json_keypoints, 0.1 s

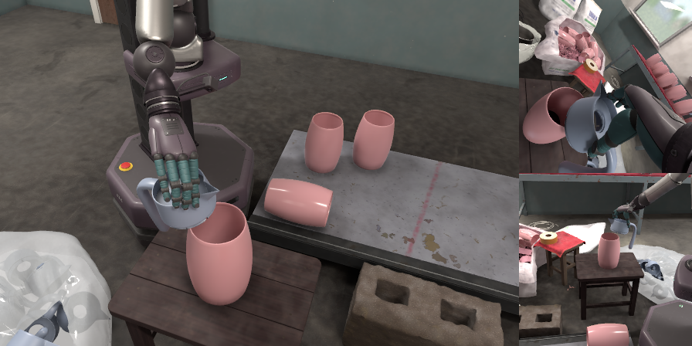R 552 -276 678, 15 -18 -97, 96 -19 19, 96, tips 14 -15 122, 21 103 125, 3 98 126, -12 95 121, -28 96 106. Camera 1065 -520 1199, -58 49 -66, 62 78 3
{"arm": {"points": [533.5, -254.6, 795.0, 496.2, -265.0, 667.5, 607.9, -287.3, 689.3], "thumb": [14.2, -14.7, 122.0], "index": [21.4, 102.7, 125.1], "middle": [3.3, 98.4, 126.2], "ring": [-12.5, 95.5, 121.5], "little": [-28.0, 96.4, 106.4]}}

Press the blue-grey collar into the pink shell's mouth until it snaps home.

{"arm": {"points": [556.2, -216.2, 789.4, 519.9, -251.3, 668.5, 623.3, -259.9, 685.8], "thumb": [16.8, 29.4, 126.9], "index": [19.6, 76.4, 129.1], "middle": [4.6, 80.6, 124.8], "ring": [-12.2, 95.7, 121.6], "little": [-27.9, 96.7, 106.8]}}
